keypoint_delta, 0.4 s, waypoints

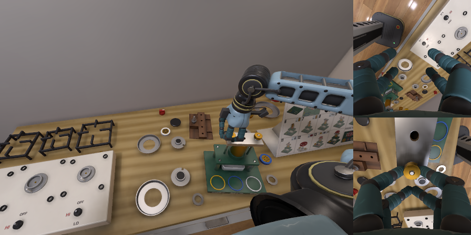R 178 439 338, -8 100 0, 5 0 -100, 19, tips 19 -18 130, 19 17 130, -19 5 126, -19 -6 127. L -331 244 24, 0 100 0, -74 0 67, 49, tips 19 33 131, 19 -33 131, -19 -33 131, -19 33 131. Base. Head -29 46. Camera 668, 0 72 70, 100 0 0

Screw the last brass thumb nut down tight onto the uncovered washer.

R501500503512500489492500523t500517493i498475488m500489494r500511494 L500501500496500502504499497t500500500i500500500m500500500r500500500 B500500500 E501500
